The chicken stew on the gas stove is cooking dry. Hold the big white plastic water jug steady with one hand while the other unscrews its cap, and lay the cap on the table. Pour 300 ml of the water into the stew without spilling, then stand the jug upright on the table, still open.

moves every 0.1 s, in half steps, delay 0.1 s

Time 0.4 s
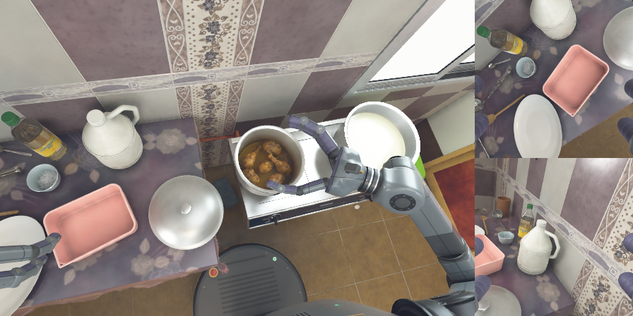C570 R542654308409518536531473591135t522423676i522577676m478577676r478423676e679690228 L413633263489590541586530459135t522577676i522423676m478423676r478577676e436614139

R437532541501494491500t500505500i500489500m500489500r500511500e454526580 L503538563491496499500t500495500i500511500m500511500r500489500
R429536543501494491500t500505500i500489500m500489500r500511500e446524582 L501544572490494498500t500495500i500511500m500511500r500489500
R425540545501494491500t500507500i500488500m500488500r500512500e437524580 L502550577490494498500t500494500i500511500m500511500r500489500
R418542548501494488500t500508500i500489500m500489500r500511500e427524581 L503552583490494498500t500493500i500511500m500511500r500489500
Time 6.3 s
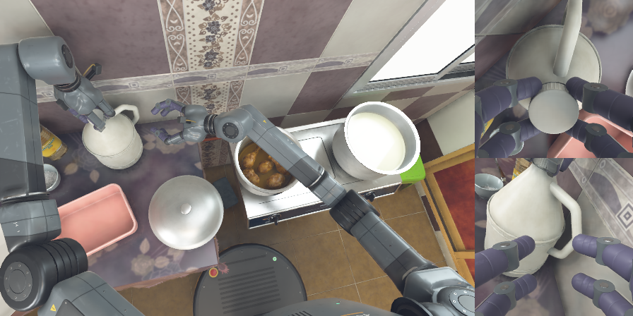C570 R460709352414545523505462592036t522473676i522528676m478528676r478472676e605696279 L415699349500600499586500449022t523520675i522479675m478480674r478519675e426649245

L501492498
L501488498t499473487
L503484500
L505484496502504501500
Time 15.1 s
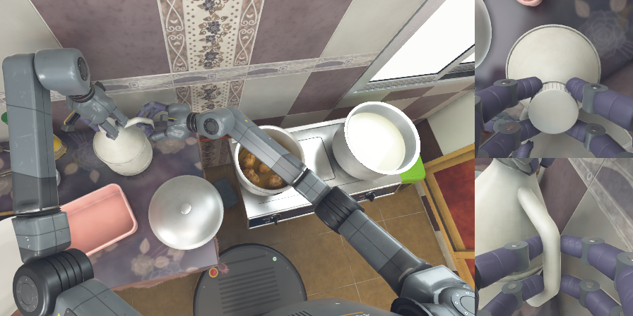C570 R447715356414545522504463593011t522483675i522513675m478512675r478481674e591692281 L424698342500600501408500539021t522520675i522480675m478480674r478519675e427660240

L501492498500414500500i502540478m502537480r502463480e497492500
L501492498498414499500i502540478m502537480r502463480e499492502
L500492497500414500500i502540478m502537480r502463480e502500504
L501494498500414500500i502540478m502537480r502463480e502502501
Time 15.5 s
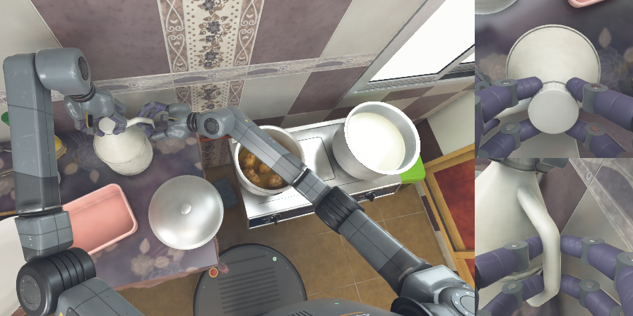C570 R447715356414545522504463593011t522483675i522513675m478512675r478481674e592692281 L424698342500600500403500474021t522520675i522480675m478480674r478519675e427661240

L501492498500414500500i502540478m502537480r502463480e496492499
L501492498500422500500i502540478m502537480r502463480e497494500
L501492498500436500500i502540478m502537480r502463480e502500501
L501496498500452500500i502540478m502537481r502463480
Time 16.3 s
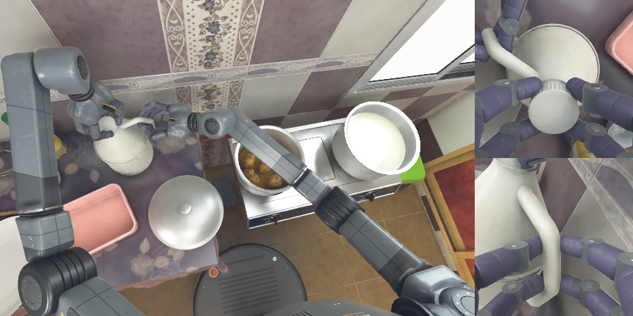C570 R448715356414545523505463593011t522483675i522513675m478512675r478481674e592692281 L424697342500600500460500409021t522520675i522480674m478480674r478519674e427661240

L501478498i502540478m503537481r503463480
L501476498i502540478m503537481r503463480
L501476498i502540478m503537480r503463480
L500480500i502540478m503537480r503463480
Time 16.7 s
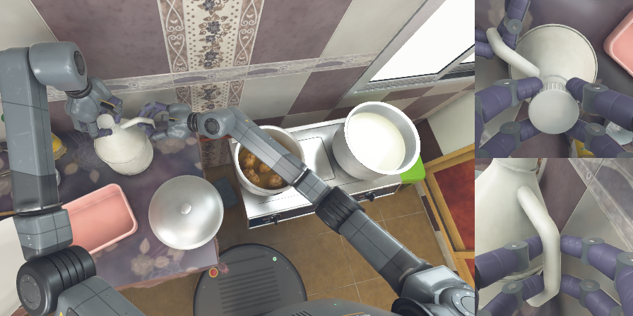C570 R448715356414545523504462593011t522483675i522513675m478512675r478481674e592692281 L424693342500600500460500408021t522520675i522480674m478480674r478519675e427660241

L500486500i502540478m503537480r503463480
Li502540478m503537481r503463480
L501498498i502540478m503537481r503463480
Li503540478m503537480r503463480
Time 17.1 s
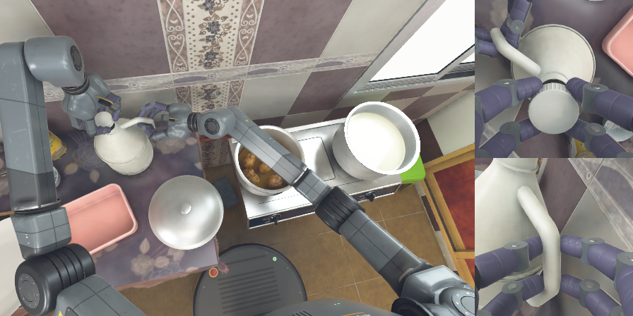C570 R448715356414545523504462593011t522483675i522513675m478512675r478481674e592692281 L424690342500600500460500409021t522520675i522480674m478480674r478519675e427659241

Li503540478m503537480r503463480
Rt500523489i500467481m500467481r500531485 L498498499i503540478m503537480r503463480
Rt500509497i500486495m500486495r500513496 L489500492i503540478m503537480r503463480
Rt500499500i500501500m500501500r500499500 L475500483500498500500i503540478m503537480r503463480
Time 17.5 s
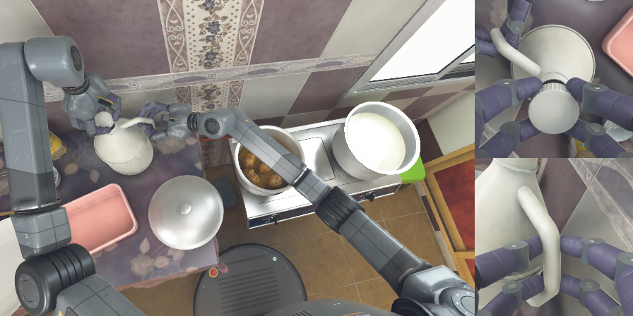C570 R448715356414545523504462593011t522483675i522513675m478512675r478481674e592692281 L424690342500600500460500409021t522520675i522480674m478480674r478519674e427658241

Rt500498500i500502500m500502500r500498500 L454502468i503540478m503537480r503463480
R501498498t500497499i500503499m500502499r500497499 L436508455t499474488i503538480m503535482r503465482
R512492494t500497500i500503500m500503500r500497500 L420510447t499480492i503530486m503527488r503473488
R527486492t500488500i500515500m500516500r500489501 L415512443498498499500t499481492i503528487m503525489r503475489
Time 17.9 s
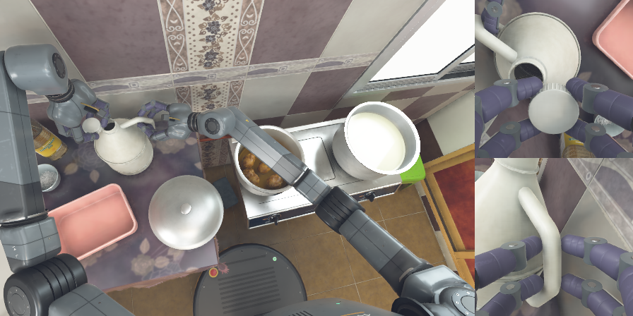C570 R448715356414545522504463593017t522480675i522516676m478515675r478479675e592692280 L415691336500600500460500408021t522520675i522480674m478480674r478519675e423658235

R550476488t500481500i500523500m500524500r500481501e548518497 L418524443i503528487m503525489r503474489
R569466485t500478501i500525500m500526501r500477501e565522494 L426544448500498500500i503528487m503525489r503474488
R581464481r500485500e575520494 L441568459i503528487m503525489r503474488
R587464480497500500500r500493500e582516491 L455584471i503528487m503525489r503474488
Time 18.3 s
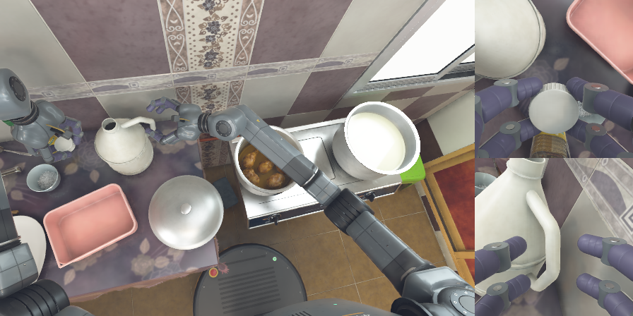C570 R458710353414545523505462592057t522461675i522537676m478537676r478462676e602695280 L397697324501600500462500408022t522521675i522479675m478480674r478519675e418657223

R594468478494502501500e585514486 L468598480i503528487m503525489r503474488
R601472478493504500500e590512480 L479602485499498502500t499479491i503530486m503527488r503472487
R606474477491506499500e590508475 L487604491t499476489i503534483m503531485r503468484
R608474475490506500500e590504472 L492604494t499473487i503538480m503535482r503464481
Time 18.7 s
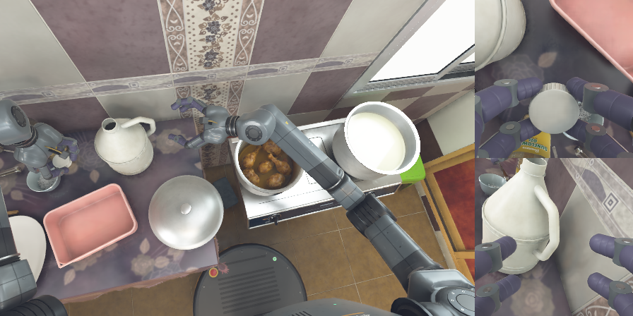C570 R478703349414545524507465593072t522454676i522545676m478545676r478455676e621699277 L389718319501600499462500407022t522521675i522480675m478480674r478519675e418661217

R605476476490506500500e589500470 L496606495502500501500t499472486i503540478m503537480r503462479
R605478476490506500500e589496467 L498606496i503540478m503537480r503462479
R606476477492506501500e588490464 L500602500i503540478m503537481r503463480
R606476477493508500500e588484461 L502594501i503540478m503537481r503463480
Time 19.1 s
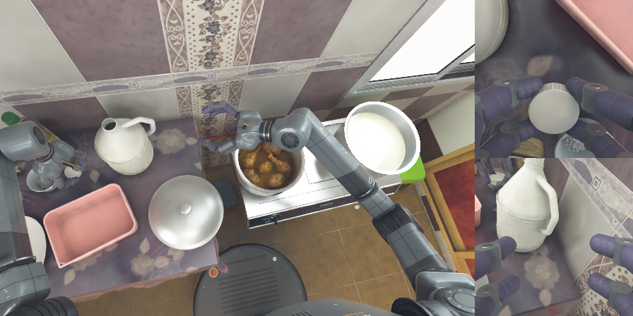C570 R501697343415547525513471595072t522454676i522545676m478545676r478455676e641699270 L388741318500600499462500407021t523520675i522480674m478481674r478519675e421667217

R606476477491508499500e586478457 L502576501i503540478m503537481r503463480
R606476477490506500500e585474455 L500558500i503540478m503537481r503463480
R606474477490506500500e586468450 L500540500i503540478m503537481r503463480
R601476478492506501500 L501530498t498474488i503537480m503534483r503465482
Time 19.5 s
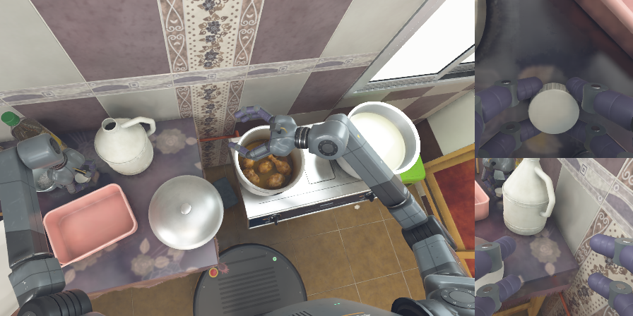C570 R524692338417548527518477596072t522454676i522545676m478545676r478455676e660695260 L388759318500600500463500407021t523520675i522480674m478481674r478519675e424673220

R566484485494504501500 L501514498t498480491i503530486m503526488r503473487
L500504500t498481492i503528487m503525489r503474488
Li503528487m503525489r503474489
R498502503 Li503528487m503525489r503474489
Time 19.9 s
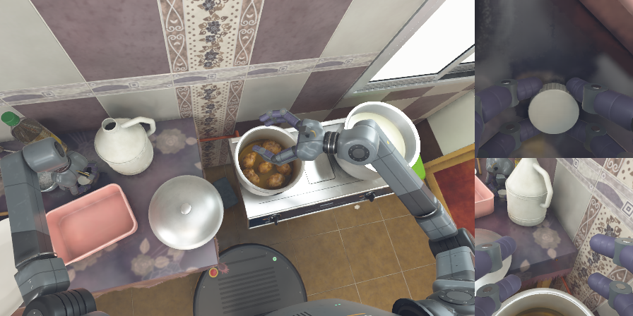C570 R539688334417549528521481596072t522454676i522545676m478545676r478455676e672689253 L388762317500600500462500407022t522521675i522479675m478480674r478519675e425674221

R506500502 Lt499483493i503525489m503523490r503477490
R543492491497502500500 Lt500493498i501510497m501509497r501491497
R581482481493506500500 L500500500t500501500i500499500m500499500r500501500
R594478478493508500500e565450438 Lt500502500i500498500m500498500r500502500
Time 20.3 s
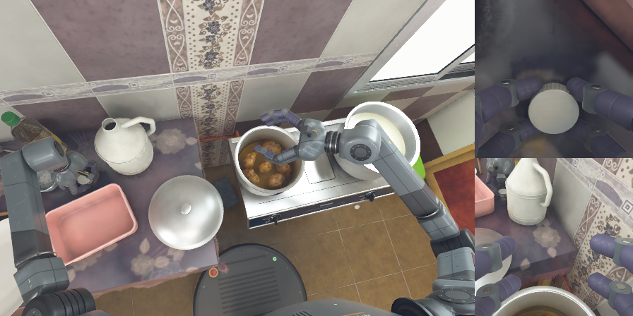C570 R542688334418549528522482596072t522454676i522545676m478545676r478455676e675687251 L388762318500600500462500407023t522521675i522479675m478480674r478520675e425674221

R585478479493506500500e558448441 L501498498t500503500i500498500m500497500r500502500
R580480480493504500500e535474436 L500494500t500504500i500497500m500497500r500503500
R583480482493506500500e507514424 L499482502t500512500i500488500m500488500r500513500
R591480481492506501500e498524418 L500466500t500520500i500477500m500480501r500525500
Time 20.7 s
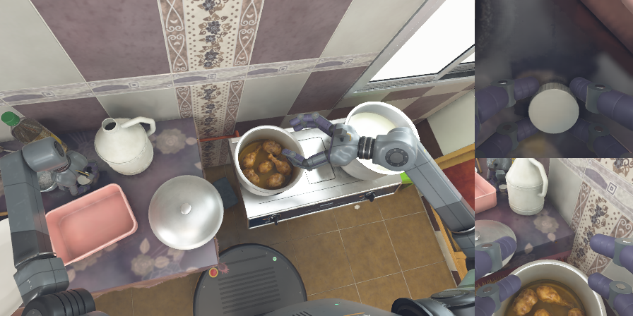C570 R562683329419551529527487596072t522454676i522545676m478545676r478455676e687678237 L388762318500600500463500407030t522525675i522475675m478476675r478523675e425674221

R601478478492506501500e497516420 L501440498t500525500i500473500m500474501r500528500
R605476476493508500500e493514422 L501420498t500526501i500473501m500472501r500527501
R605476476491508499500 L500404500501498498500t500520500i500479500m500477500r500521500
R605476476491506499500 L504398498503494495500t500512500i500488500
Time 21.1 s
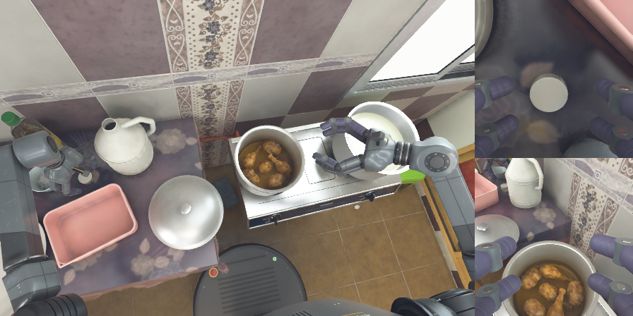C570 R583679325420552531532493594072t522454676i522545676m478545676r478455676e686683219 L388750318500600500463500407086t522553676i522448676m478450676r478552676e422670218

R598478478491506499500 L511404491509482484500
R589480481493506500500 L521418483516468474500i500498500r500502500
R566484485494504501500 L527444479521462470500
R544490489496504499500 L528466478522460469500e482470424
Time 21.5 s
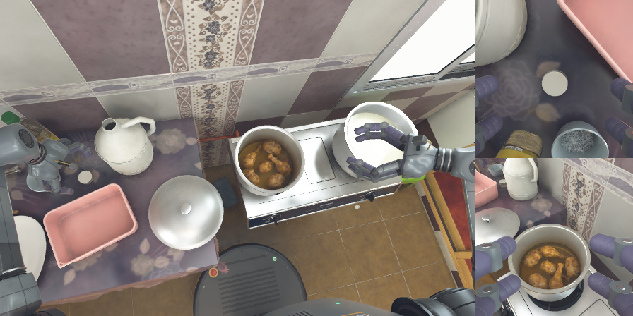C570 R604674320422554532536498593072t522454676i522545676m478545676r478455676e682685207 L391729316509599508476510403109t522564676i522436676m478436676r478564676e418664210

R522496496 L523480482519464472500e482454429
L519484487516472477500e482440441
R502500501 L519486487514476480500e483428451
L518488488514476480500e484412460
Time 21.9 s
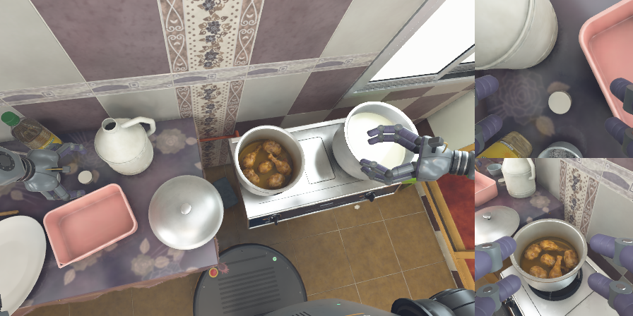C570 R610672318422554532538500592072t522454676i522545676m478545676r478455676e682685205 L397723313523594526505526403110t522564676i522436676m478436676r478565676e414654195

L516490491513480482500e488402475
L513494492510482485500
L512496494510482485500
L512498494510482485500
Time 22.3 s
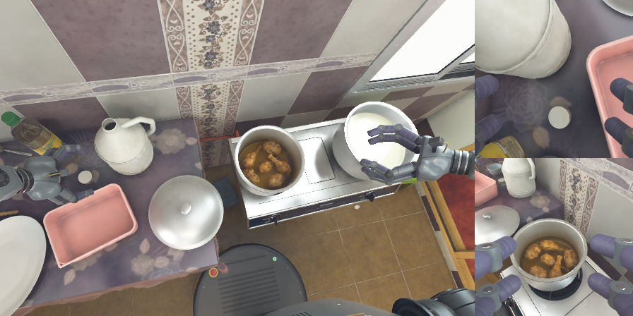C570 R610672318423554532538500592072t522454676i522545676m478545676r478455676e682685205 L401720311529588538523532408110t522564676i522436676m478436676r478565676e411632188

L512496494513478485500
L517496493517472480500
L521498490517468475500
L525502493518466474500
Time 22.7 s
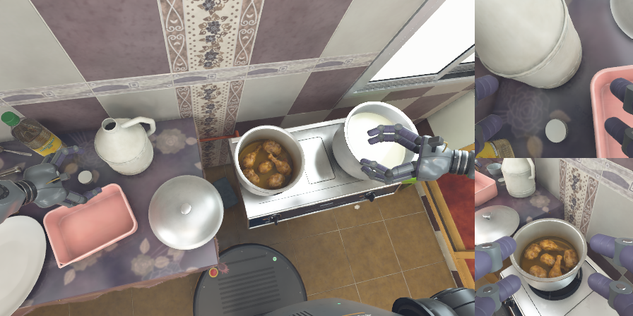C570 R610673318423554532538500592072t522454676i522545676m478545676r478455676e682685205 L405719310532580551542536417110t522564676i522436676m478436676r478565676e412617186

L527504497520464475500
L527508499519466477500
L524510500517472480500
L522510503514474480500
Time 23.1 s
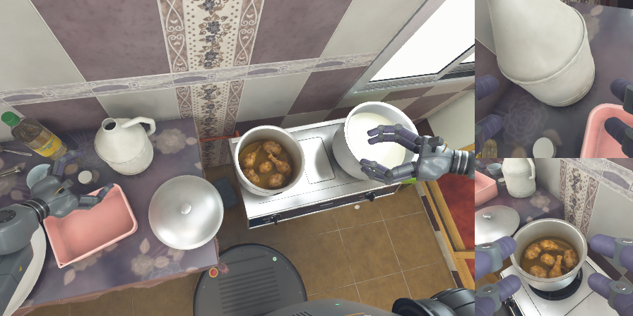C570 R610672318423554532538500592072t522454676i522545676m478545676r478455676e682685205 L410719310530565569568536436110t522564676i522436676m478436676r478565676e414615179

L521510505513474482500e504516481
L519510504513478485500e504514481
L516510501512480486500e503520482
L515506503509482487500
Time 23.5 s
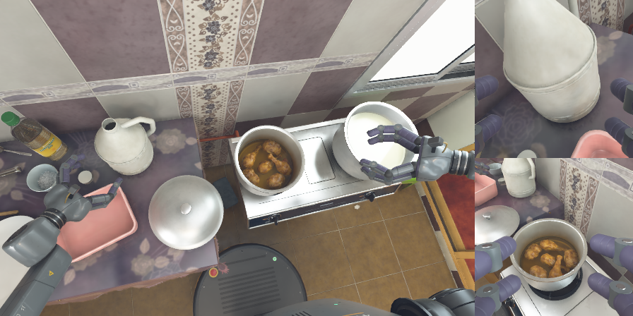C570 R610673318423555532538500592072t522454676i522545676m478545676r478455676e682686205 L415721311525554580583531454110t522564676i522436676m478436676r478565676e415619174

L515508503508482489500
L513508502508482489500
L515506503509482487500
L515506503509482487500
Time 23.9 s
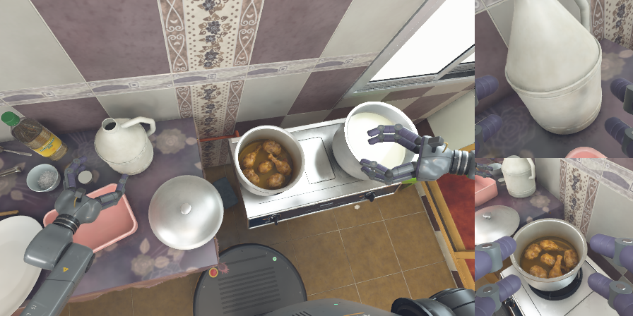C570 R610672318423554532538500592072t522454676i522545676m478545676r478455676e682685205 L418722312519546587591525467110t522564676i522436676m478436676r478565676e415625170

L518506503508482489500
L515508503508482489500
L513508502508484489500
L509506501507486490500
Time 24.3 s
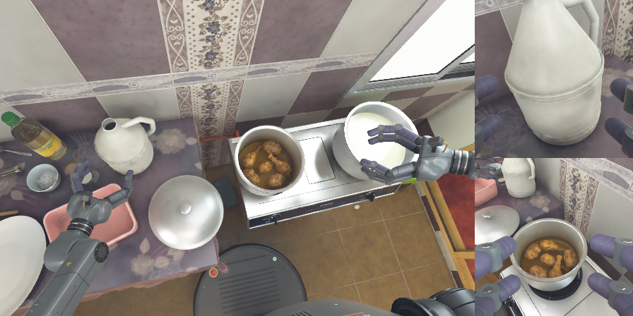C570 R610672318423554532538500592072t522454676i522545676m478545676r478455676e682685205 L421723313511538592597518482110t522564676i522436676m478436676r478565676e415628169

L506504502505492493500
hold
hold
hold
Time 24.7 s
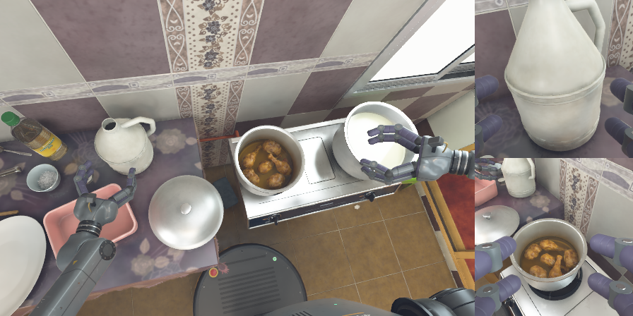C570 R610672318423554532538500592072t522454676i522545676m478545676r478455676e682685205 L423724313506534594598513488110t522564676i522436676m478436676r478565676e415629171

hold
hold
R499502502 L498502499
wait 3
Lt500502500i500498500m500498500r500502500
Lt500515498i500486498m500485498r500514498
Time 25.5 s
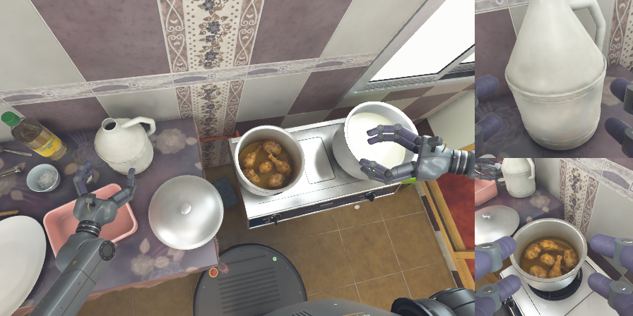C570 R610673319423554532538500592072t522454676i522545676m478545676r478455676e682685205 L422724313506534594598513488110t522565676i522436676m478436676r478565676e415629171

Lt500529494i500467493m500467493r500532493
Lt500540485i500457486m500457486r500543486
Lt500534482i500463484m500464484r500537484
hold
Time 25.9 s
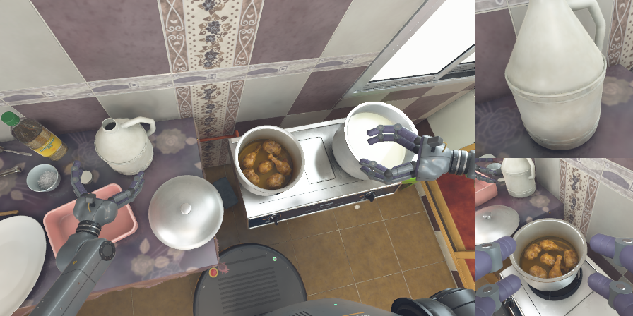C570 R610673319423554532538500592072t522454676i522545676m478545676r478455676e682685205 L422724313506534594598513488151t523601666i522398667m478398667r478602667e415629171

hold
hold
hold
L502508511500498497500t500489510i500509505m500509505r500491505
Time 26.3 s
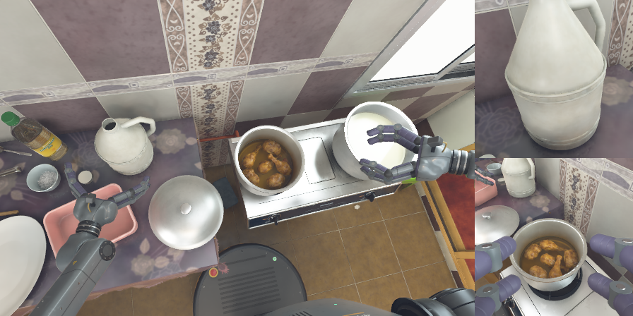C570 R610673319423554532538500592072t522454676i522545676m478545676r478455676e682685205 L422724313506534594598513488151t523614656i522384659m478387660r478616659e415629171

L503518527499496494500t500488511i500513508m500513508r500487508
L505532545500496490500t499489509i500513508r500487508
L508542559499496487500t499498500i500505502m500504502r500495502
L508546569498496486500t500488505i500519507m500519507r500481507
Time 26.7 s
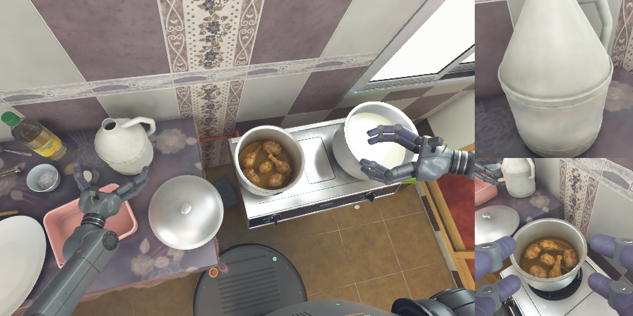C570 R610673318423554532538500592072t522454676i522545676m478545676r478455676e682685205 L423729320506534594599508491151t522602667i522397666m478398667r478603666e413632177

L508542572498496489500t500502499i500504502m500503502r500496502
L507532566500496493500t500495503i500515507m500514506r500485507
L506524558t500487505i500527509m500526508r500473509
L502518546t500500501i500497499m500498499r500503499
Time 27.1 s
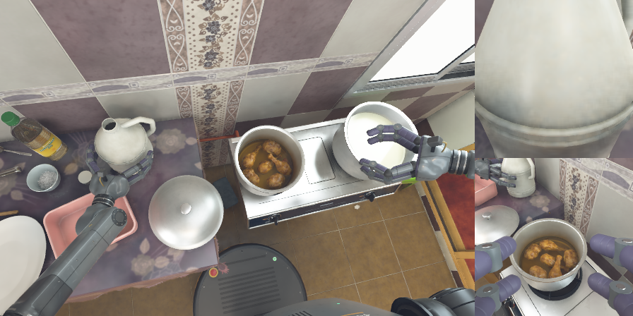C570 R610673319423555532538500592072t522454676i522545676m478545676r478455676e682685205 L425738335506533594600500493151t522597669i522410672m478410672r478590672e411640194

L502512533t500507498i500485494m500483494r500516494
L502510518i500481492m500478491r500519492
Lt500504498i500491496m500490495r500509496
Li500498499r500502499
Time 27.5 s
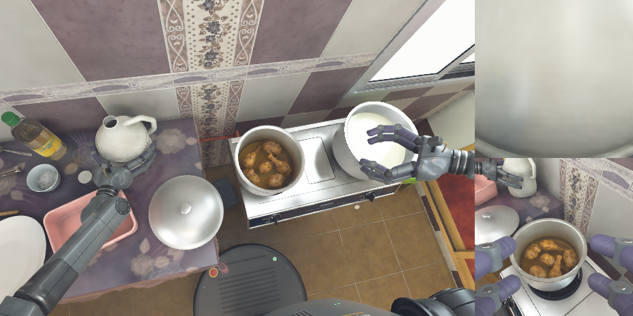C570 R610673319423555532538500592072t522454676i522545676m478545676r478455676e682685205 L425740342506534594600500493151t522600668i522399668m478399668r478601668e412644201

Lm500501500
Li500501500
L500500500
Lt500490506i500510506m500507505r500490506
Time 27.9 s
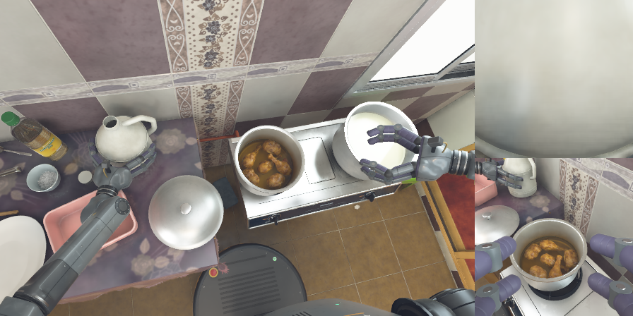C570 R610673318423554532538500592072t522454676i522545676m478545676r478455676e682685205 L425740341506534594600500493151t522601668i522399668m478399667r478601668e411644201

Lt500488507i500512507m500511507r500487508
Lt500489507i500511507m500511507r500487507
Lt500493503i500511504m500511504r500488503
Lt500506496i500510502m500511502r500488501
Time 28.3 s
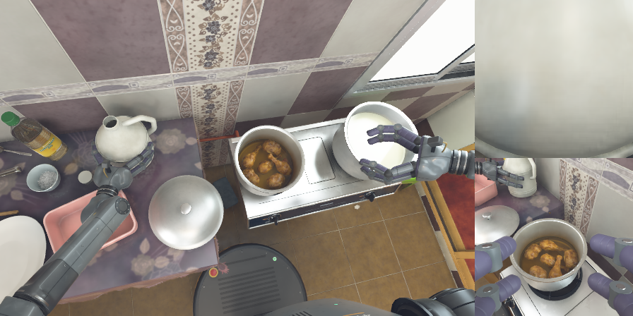C570 R610673318423554532538500592072t522454676i522545676m478545676r478455676e682685205 L426740341506534594600500493151t522590675i522410674m478410674r478588675e411644201

Li500498499m500510501r500495500
L500500500498500499500t500501500i500500501m500505502r500494503
Lt500491504i500509504m500513505r500484506
Lt500485506i500520506m500522507r500475507
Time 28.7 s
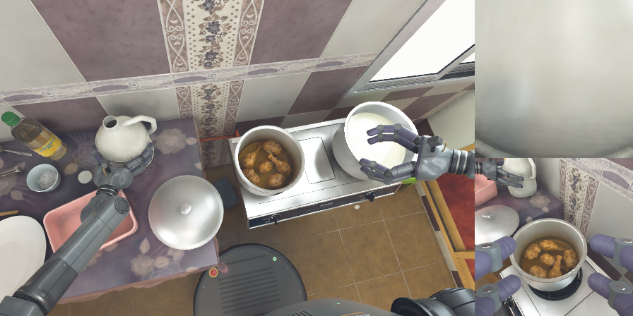C570 R610673319423554532538500592072t522454676i522545676m478545676r478455676e682685205 L425740341506534594600500493151t522593672i522410674m478415675r478586675e411644201

Lt500487504i500521506m500525506r500473506
hold
hold
Lr500474505
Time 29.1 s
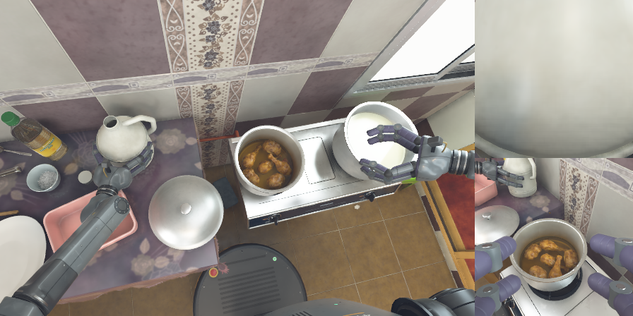C570 R610673319423554532538500592072t522454676i522545676m478545676r478455676e682685205 L425740341506534594600500493151t522587675i522414676m478418677r478584676e411644201

hold
hold
L502486501
L504470501500500503500
